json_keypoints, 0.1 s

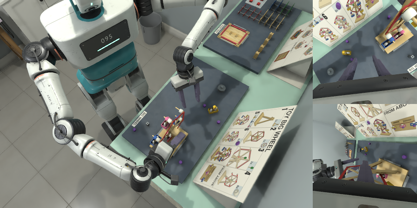R 570 28 186, -22 84 -50, 12 -48 -87, 0. L 456 189 119, 33 -2 -94, -23 -97 -6, 60. Base. Camera 744 -178 972, -39 24 -89, 60 80 -5
{"right": {"points": [596.4, -72.6, 245.6, 569.1, 32.9, 194.3, 571.6, 23.2, 177.0]}, "left": {"points": [416.3, 190.9, 232.6, 446.6, 150.1, 116.8, 465.2, 227.8, 121.9]}, "base": [0.0, 0.0, 0.000]}

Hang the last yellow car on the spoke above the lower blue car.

{"right": {"points": [596.6, -72.6, 245.5, 569.1, 32.9, 194.2, 571.6, 23.2, 176.8]}, "left": {"points": [458.9, 240.1, 228.0, 469.4, 194.5, 110.5, 499.6, 268.5, 111.6]}, "base": [-0.1, 0.0, 0.000]}
